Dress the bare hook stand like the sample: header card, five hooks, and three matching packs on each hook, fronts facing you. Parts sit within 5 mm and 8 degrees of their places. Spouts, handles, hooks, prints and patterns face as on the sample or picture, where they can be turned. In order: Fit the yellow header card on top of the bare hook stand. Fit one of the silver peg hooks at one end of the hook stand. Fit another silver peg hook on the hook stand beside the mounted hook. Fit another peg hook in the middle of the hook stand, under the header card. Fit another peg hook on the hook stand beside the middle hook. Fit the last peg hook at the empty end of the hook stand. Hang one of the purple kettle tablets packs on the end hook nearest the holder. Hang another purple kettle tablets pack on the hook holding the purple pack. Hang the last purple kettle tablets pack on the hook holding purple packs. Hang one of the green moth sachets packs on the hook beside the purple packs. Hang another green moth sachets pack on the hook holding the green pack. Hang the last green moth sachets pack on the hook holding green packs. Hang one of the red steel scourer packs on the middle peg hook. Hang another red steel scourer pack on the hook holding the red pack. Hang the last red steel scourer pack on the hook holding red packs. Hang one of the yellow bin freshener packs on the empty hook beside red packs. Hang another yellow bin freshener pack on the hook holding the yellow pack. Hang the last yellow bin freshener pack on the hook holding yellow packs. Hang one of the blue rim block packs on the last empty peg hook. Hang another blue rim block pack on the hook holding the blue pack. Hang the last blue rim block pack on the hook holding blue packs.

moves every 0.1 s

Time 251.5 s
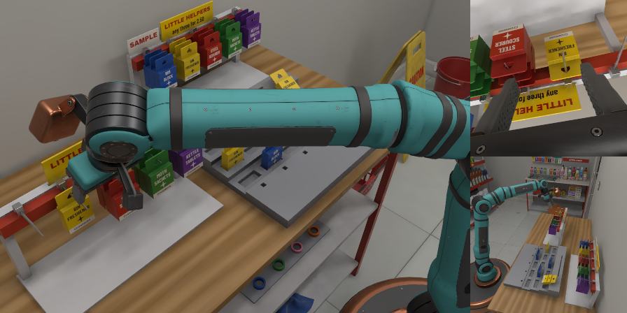C542 R451647390466588532431500427069

R551513516
R555518524499500499500
R555520530
R552522535
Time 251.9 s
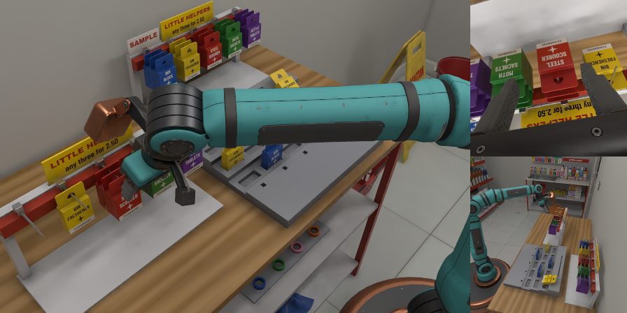C542 R469654399466589531431499427069

R549522540499500499500
R546522543
R543522546
R540522548500501499500
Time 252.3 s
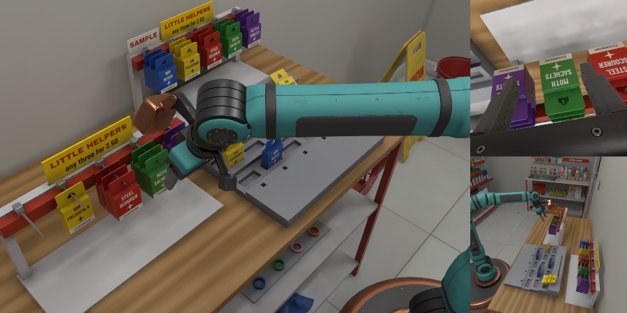C542 R485662415467589530431499427069

R538522550500501498500
R537521551
R535521552500500499500
R534521553
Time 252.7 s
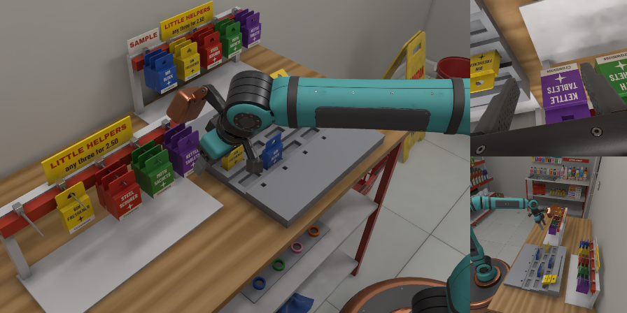C542 R497670433468590530431500427069

R532521554500500499500
R530521553
R527519551500500499500
R523517546
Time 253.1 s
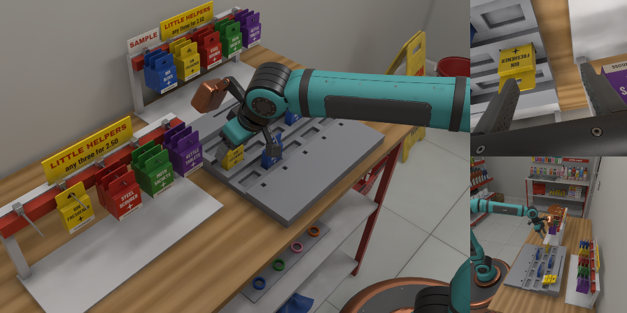C542 R507678452469590529431500427069

R519514539
R515510530500501499500
R511507521
R507504513
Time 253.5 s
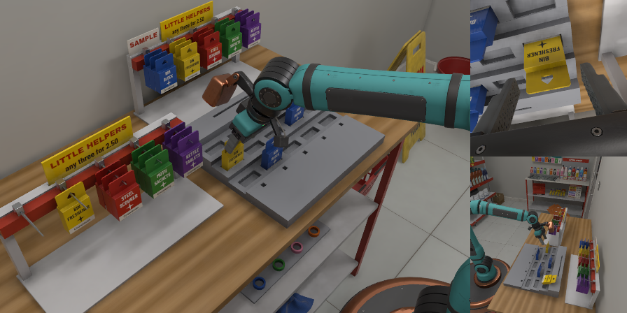C542 R511682463470591529431500428069

R504501506
hold
hold
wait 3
R501500499
